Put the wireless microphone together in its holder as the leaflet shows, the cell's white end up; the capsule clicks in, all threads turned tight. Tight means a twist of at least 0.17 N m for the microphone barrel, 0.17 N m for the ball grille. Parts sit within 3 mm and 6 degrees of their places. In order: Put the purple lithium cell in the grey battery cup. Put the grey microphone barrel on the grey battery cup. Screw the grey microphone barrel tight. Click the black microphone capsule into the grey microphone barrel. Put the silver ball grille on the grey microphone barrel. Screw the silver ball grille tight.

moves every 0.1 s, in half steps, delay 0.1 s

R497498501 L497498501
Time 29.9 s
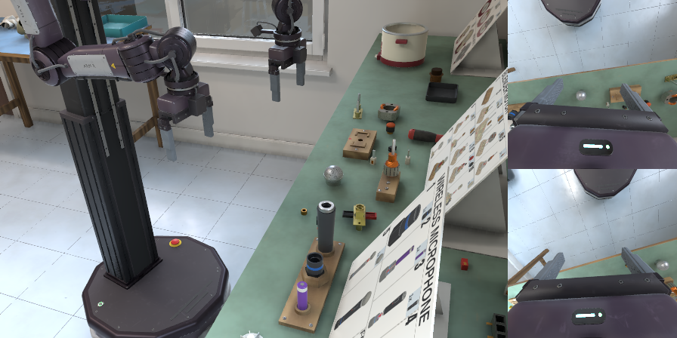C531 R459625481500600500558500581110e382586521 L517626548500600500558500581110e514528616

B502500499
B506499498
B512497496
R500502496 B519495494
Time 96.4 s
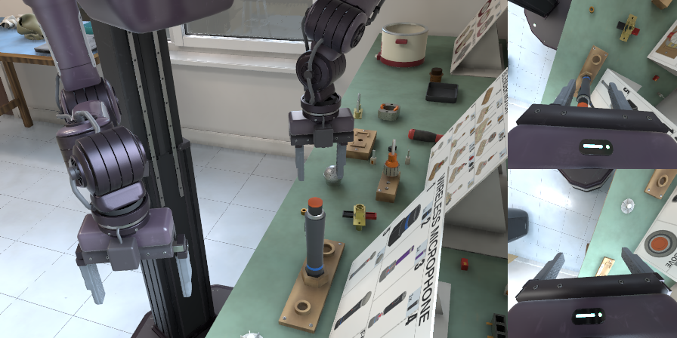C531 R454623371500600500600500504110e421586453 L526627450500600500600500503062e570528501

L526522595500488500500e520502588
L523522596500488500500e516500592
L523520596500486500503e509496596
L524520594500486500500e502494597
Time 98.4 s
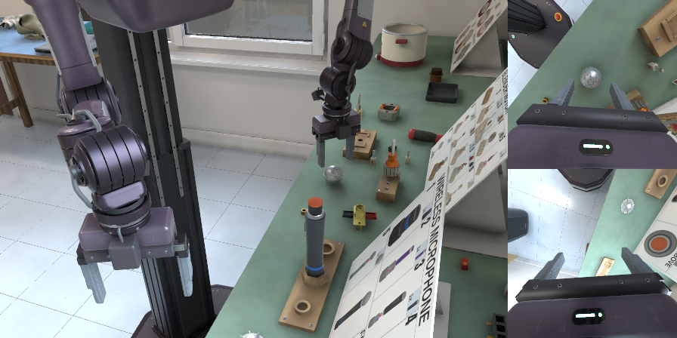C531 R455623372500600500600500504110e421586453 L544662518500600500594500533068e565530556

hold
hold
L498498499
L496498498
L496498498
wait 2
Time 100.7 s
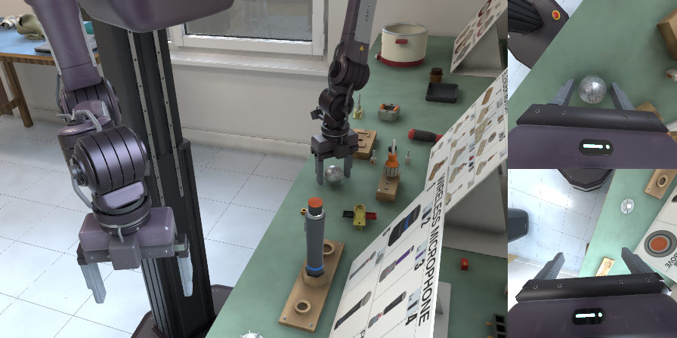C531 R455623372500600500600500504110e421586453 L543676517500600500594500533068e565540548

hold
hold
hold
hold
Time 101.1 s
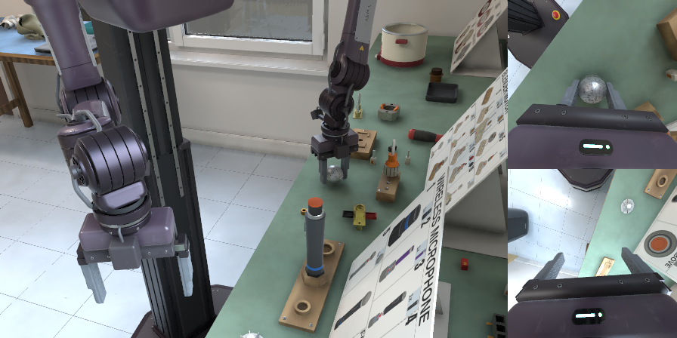C531 R455623372500600500600500504110e421586453 L543676517500600500594500533048e565540548

hold
L497500501500500500490
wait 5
L497482501
L496458498
L496430494
L494410489
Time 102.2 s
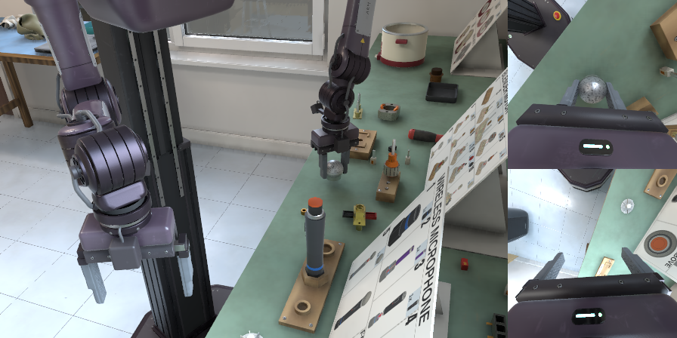C531 R455623372500600500600500504110e421586453 L543667517500600500594500533048e565534553

L492404474
L488408458
L483420440
L479432425
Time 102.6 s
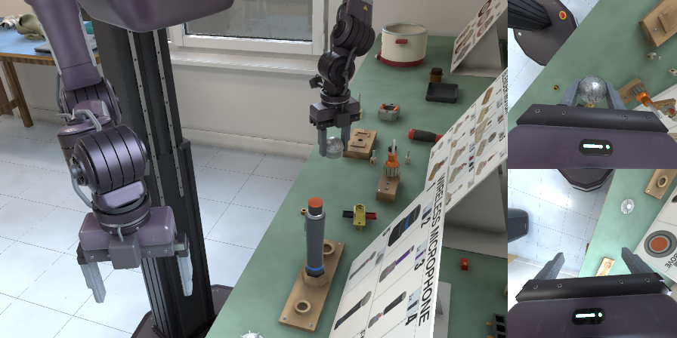C531 R455623372500600500600500504110e421586453 L540648508500600500594500533048e564526559

L477446415
L475456410
L474460407
L472462406
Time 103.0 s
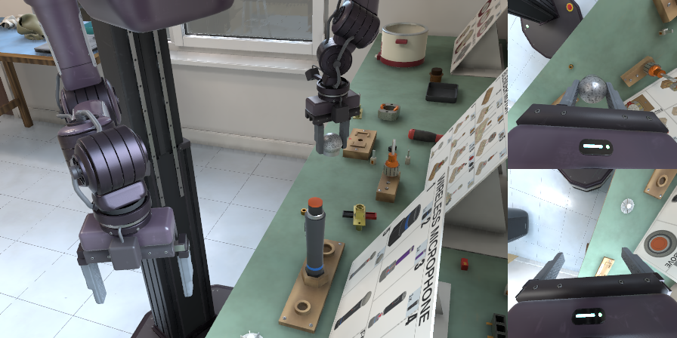C531 R455623371500600500600500504110e421586453 L536637489500600500594500533048e569530545

L472464406e518516396
L472464406e512508389
L474464407e504502392
L474464407e497500398
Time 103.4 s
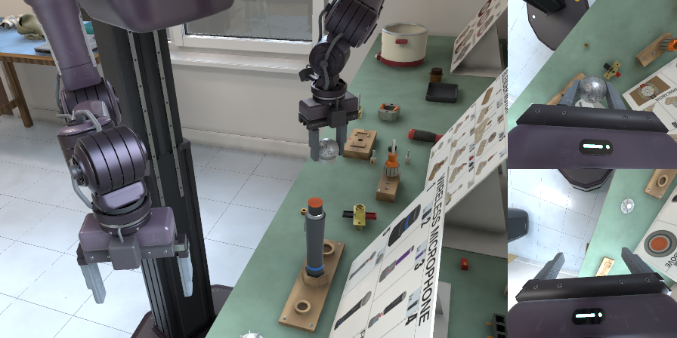C531 R455623371500600500600500504110e421586453 L530630468500600500594500533048e572533522

L474464407e491490397
L471466408e486476393
L472472406e479474396
L474482407e472472402
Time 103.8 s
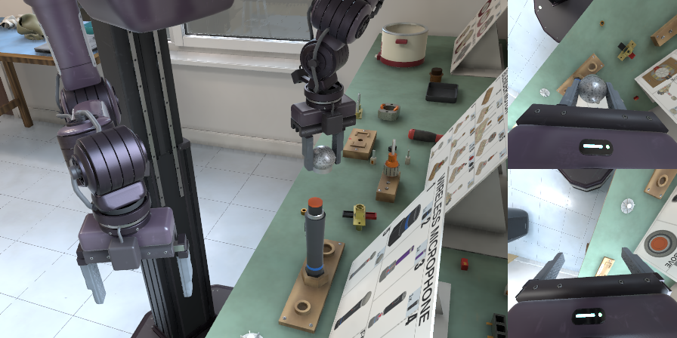C531 R454623371500600500600500504110e421586453 L525623447500600500594500533048e569529499

L474494412e468472411
L478504422e462490424
L484506442
L491504467
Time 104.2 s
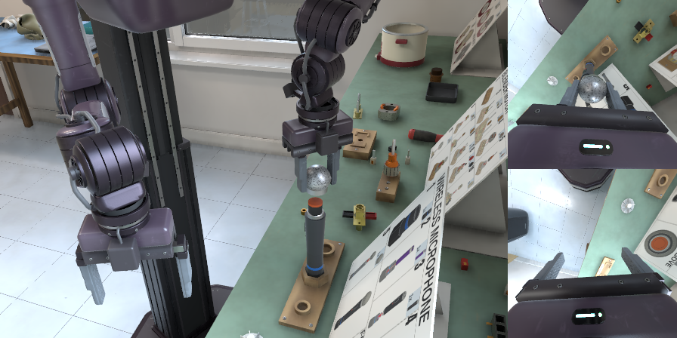C531 R454623371500600500600500504110e421586453 L520623429500600501594500533048e562526483

L496502489
hold
hold
hold
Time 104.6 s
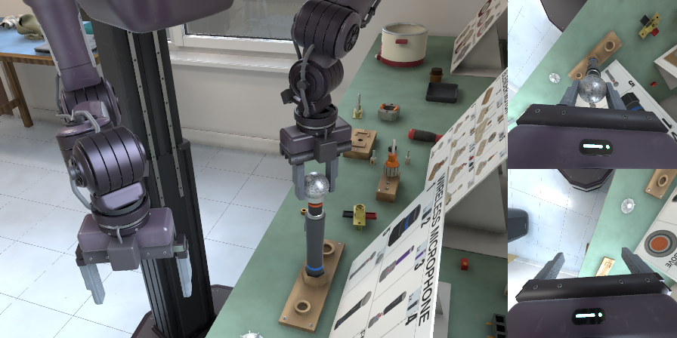C531 R454623371500600500600500504110e421586453 L520623428500600500594500533048e561526482

hold
hold
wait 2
L500500504
hold
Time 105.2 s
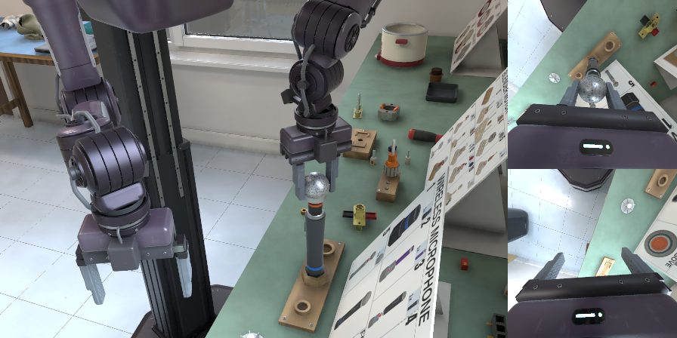C531 R454623371500600500600500504110e421586453 L520623428500600500594500533048e561526482

L501498503
hold
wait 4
L499502502
L499506502
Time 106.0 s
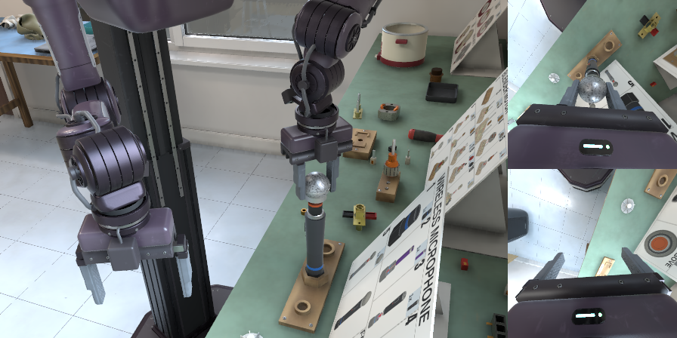C531 R454623371500600500600500504110e421586453 L520623428500600500594500533048e561526482

L498510504
L498510504
L499510502
L499508502
